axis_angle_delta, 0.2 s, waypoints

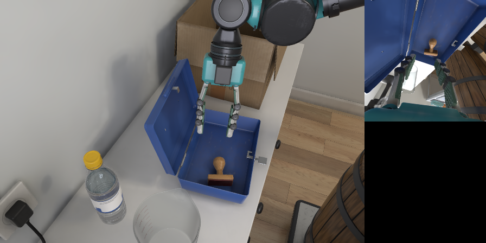R -8 567 949, -33 -6 -94, 27 -96 -3, 54. Camera -450 448 1436, 63 29 -72, 41 -91 -1

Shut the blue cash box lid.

position: -0.4 1.2 5.0; rotation: 0.45 -0.77 -0.46 10.0
